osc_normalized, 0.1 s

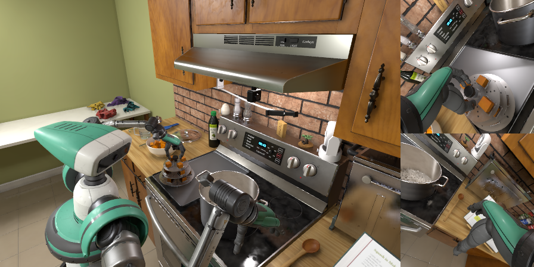R 329 -497 284, 0 0 -100, 100 0 0, 96, tips 15 -12 123, 21 106 124, 4 106 125, -13 107 122, -28 104 102. L 476 202 146, -1 -1 -100, -91 42 1, 42, tips 15 -18 124, 24 -75 125, 6 -75 125, -10 -40 66, -21 -39 59. Base. Camera -17 -777 784, 51 75 -42, 82 -57 -3

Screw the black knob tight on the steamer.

[0.000, 0.000, 0.000, 0.000, 0.000, 0.000, -1.00, 0.000, 0.000, 0.000, 0.000, 0.000, 0.000, 0.000, 0.000, 0.000, 0.000, 0.000, 0.000, 0.000, 0.000, 0.000, 0.002, -0.001, 0.002, -0.003, -0.003, 0.328, 0.12, 0.000, 0.000, 0.000, 0.000, 0.000, 0.000, 0.000, 0.000, 0.000, 0.000, 0.000, 0.000, 0.000, 0.000, 0.000, 0.000, 0.000, 0.000]
